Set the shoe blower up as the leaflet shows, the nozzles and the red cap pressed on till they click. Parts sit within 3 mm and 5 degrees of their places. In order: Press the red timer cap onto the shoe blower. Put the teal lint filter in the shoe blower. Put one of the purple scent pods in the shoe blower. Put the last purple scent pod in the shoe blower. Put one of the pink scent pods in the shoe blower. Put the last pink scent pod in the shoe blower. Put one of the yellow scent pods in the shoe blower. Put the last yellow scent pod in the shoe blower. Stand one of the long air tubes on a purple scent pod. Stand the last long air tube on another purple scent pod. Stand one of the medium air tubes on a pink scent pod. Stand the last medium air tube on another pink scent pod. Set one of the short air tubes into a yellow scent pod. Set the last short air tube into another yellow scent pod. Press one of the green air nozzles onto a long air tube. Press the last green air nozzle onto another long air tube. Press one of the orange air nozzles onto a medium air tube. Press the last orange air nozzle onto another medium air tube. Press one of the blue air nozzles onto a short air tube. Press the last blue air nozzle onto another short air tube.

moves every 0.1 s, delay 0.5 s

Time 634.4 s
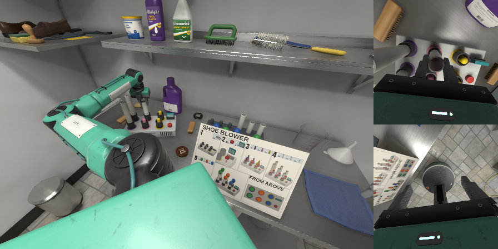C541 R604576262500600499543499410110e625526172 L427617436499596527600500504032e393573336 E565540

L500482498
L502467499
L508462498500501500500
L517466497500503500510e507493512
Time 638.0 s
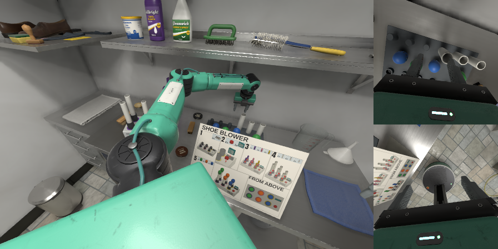C541 R604577262500600499543499410110e624526172 L586620423506596525596501473055e491556381 E565540

L499512499
L500525499e508507499
L499528499
L499522499
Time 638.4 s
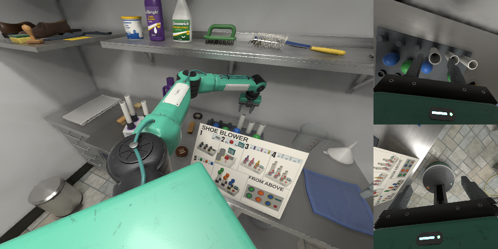C541 R603577262500600499543499410110e624525172 L592621422508596526596500471055e499557380 E565540

L498513499500500500500
hold
hold
hold
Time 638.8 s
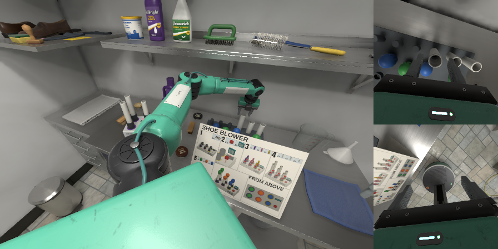C541 R604577262500600499543499410110e624525172 L592628423508596526596500471055e500559379 E565540

L500498498500500500460
L500499498500500500460
L499499498500500500460
L499498499500500500467
L499496499
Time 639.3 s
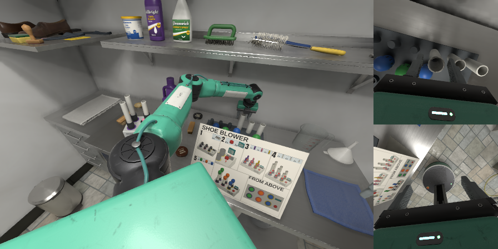C541 R603577262500600499543499410110e624525172 L592633423508596526596500471055e501561379 E565540

L499482499
L499467498
L499460498
L497463498
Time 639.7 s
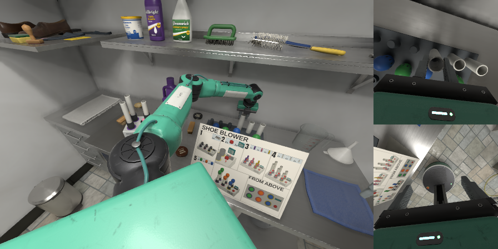C541 R603577262500600499543499410110e624525172 L592633423508596526596500471032e501561379 E565540

L484472498500499500500
L468481497500497500500e471490505
L454487497500497500500
L448489497500497500500
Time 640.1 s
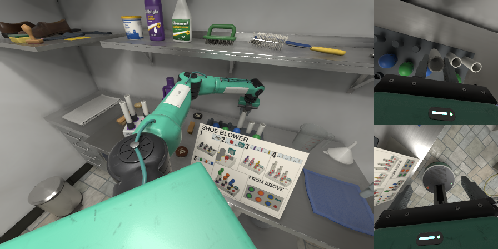C541 R603577262500600499543499410110e623525171 L591624423508596525596500471032e499559379 E565540

L445491497500497500500
L445492496499497501500
L445493496499497501500
L446493496500497500500
